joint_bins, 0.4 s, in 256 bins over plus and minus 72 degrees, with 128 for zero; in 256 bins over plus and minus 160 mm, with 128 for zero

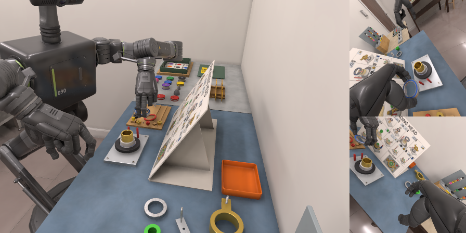R joints 117 78 -86 121 98 -69 10, 431 -278 162, 1 0 -100, 82 58 0, 57, tips 15 11 124, 24 82 126, 6 83 125, -10 41 66, -21 39 60. L joints 95 46 -71 129 81 -72 28, 393 60 116, 0 0 -100, -55 83 0, 50, tips 15 -11 124, 24 -75 125, 6 -76 125, -10 -43 56, -22 -41 51. Torso joints 191. Base. Camera 857 -558 533, -41 77 -50, 87 49 3

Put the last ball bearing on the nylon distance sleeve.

128 128 128 128 128 128 128 153 128 128 128 128 128 128 128 128 128 128 128 128 128 128 128 132 106 119 125 108 117 167 92 128 128 128 128 128 128 128 128 128 128 128 128 128 128 128 129 128 128 128
